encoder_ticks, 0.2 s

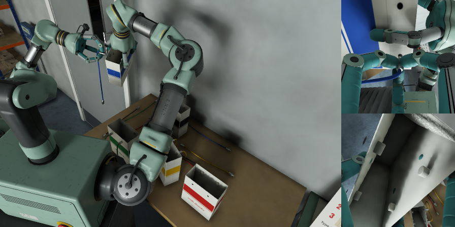R joints 128 16 -97 83 -101 93 -48, 560 0 1340, 42 20 -89, 1 -98 -21, 75, tips 0 -51 147, 39 21 146, -36 20 146. L joints 76 34 -34 92 -86 88 -50, 516 66 1365, 1 -97 -25, 9 -25 96, 6, tips 0 12 132, 8 -4 132, -11 -6 132. Torso joints 451. Base. Camera -229 -338 1801, 73 11 -68, 20 -98 6
3503,2232,946,2993,901,3101,1505,75,0,-51,147,39,21,146,-36,20,146,2917,2439,1663,3090,1072,3045,1474,6,0,12,132,8,-4,132,-11,-6,132,451,0,0,2048

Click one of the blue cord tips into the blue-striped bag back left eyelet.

3502,2233,946,2994,901,3101,1505,60,0,-42,145,37,17,146,-32,15,145,2912,2431,1665,3092,1072,3034,1480,6,0,-4,119,-14,8,110,12,7,112,451,0,0,2048
